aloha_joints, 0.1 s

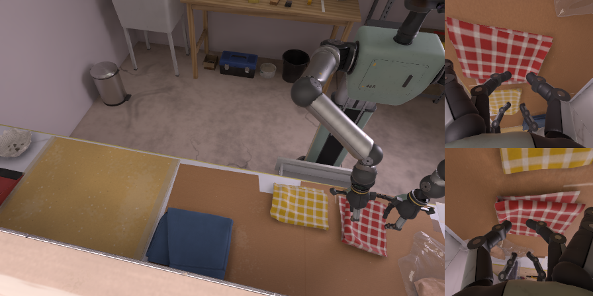R joints 103 22 -116 93 -55 6 -18, 590 -59 969, 14 19 -97, -99 2 -14, 24, tips 0 -22 145, 23 103 129, 0 20 147, -23 103 129. L joints 99 25 -110 92 -60 5 -23, 593 68 971, 13 -19 -97, 99 -1 14, 25, tips 0 22 145, 23 -103 129, 0 -21 146, -23 -103 129. Torso joints 794. Base. Camera 1145 -461 1979, -59 -13 -79, -22 98 1
[1.732, 0.432, -1.926, 1.600, -1.048, 0.085, -0.409, 0.20, 0.000, 0.022, 0.145, 0.023, -0.103, 0.129, 0.000, -0.021, 0.146, -0.023, -0.103, 0.129, 1.797, 0.389, -2.033, 1.626, -0.957, 0.109, -0.307, 0.19, 0.000, -0.022, 0.145, 0.023, 0.103, 0.129, 0.000, 0.020, 0.147, -0.023, 0.103, 0.129, 0.794, 0.000, 0.000, 0.000]

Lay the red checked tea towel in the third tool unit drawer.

[1.727, 0.410, -1.934, 1.544, -1.047, 0.111, -0.451, 0.20, 0.000, 0.022, 0.145, 0.023, -0.103, 0.129, 0.000, -0.020, 0.146, -0.023, -0.102, 0.130, 1.787, 0.363, -2.034, 1.572, -0.962, 0.132, -0.314, 0.24, 0.000, -0.024, 0.145, 0.023, 0.102, 0.129, 0.000, 0.023, 0.146, -0.023, 0.103, 0.129, 0.794, 0.000, 0.000, 0.000]
